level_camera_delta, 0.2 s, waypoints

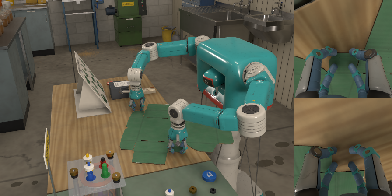R -80 762 1499, 1 99 16, 76 -11 64, 38, tips 0 -26 123, 26 0 123, 0 26 123, -27 0 123. L 108 762 1085, -1 99 16, -76 10 -64, 39, tips 0 26 123, 25 0 123, 0 -27 123, -26 0 123. Base. Camera 777, -1 43 90, 100 3 0

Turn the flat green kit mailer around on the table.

R469503481500486501505t500495502i500500500m500500501r497500501 L523505510502485498499t500500501i503500502m500500500r499500500
